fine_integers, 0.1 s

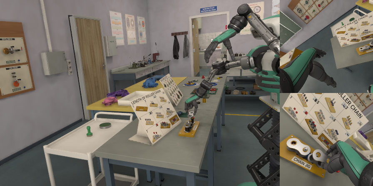R 510 -99 96, -1 0 -100, 97 -25 -1, 15, tips 15 25 124, 15 66 125, 7 45 63, -10 42 56, -22 42 51. L 387 279 487, 0 0 -100, -100 0 0, 96, tips 15 12 123, 21 -106 124, 4 -106 125, -13 -107 122, -28 -104 102. Base. Camera 582 1341 584, 18 -96 -22, -98 -17 -9
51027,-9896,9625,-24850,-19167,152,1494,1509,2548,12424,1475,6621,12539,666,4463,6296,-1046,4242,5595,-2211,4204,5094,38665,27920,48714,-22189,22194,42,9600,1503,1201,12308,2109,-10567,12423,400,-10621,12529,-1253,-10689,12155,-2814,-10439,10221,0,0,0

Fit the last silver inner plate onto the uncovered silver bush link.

51063,-9940,9584,-24758,-19099,-150,0,1741,4978,11639,1849,4304,11747,666,4466,6289,-1068,4264,5580,-2170,4203,5080,38648,27924,48713,-22189,22191,47,9600,1503,1200,12308,2109,-10568,12423,400,-10621,12529,-1253,-10689,12155,-2814,-10439,10221,-5,4,0
